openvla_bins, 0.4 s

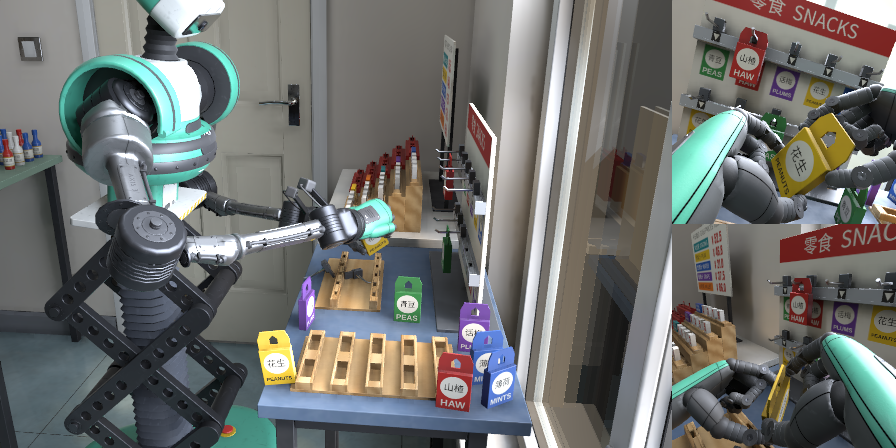R 69 7 1285, 3 36 93, 82 -54 18, 30, tips 15 16 124, 14 78 125, 6 45 63, -10 43 56, -22 42 51. L 81 37 1322, 53 61 -59, -82 54 -18, 30, tips 15 -16 124, 15 -77 125, 6 -44 65, -10 -41 58, -22 -41 52. Base. Camera 583, 0 -94 -33

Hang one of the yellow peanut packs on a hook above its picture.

128 128 128 128 128 128 108 127 116 129 127 141 129 128 127 131 128 126 130 128 127 130 128 128 128 128 128 128 40 128 128 128 128 128 128 128 127 126 128 128 128 128 127 127 128 128 128
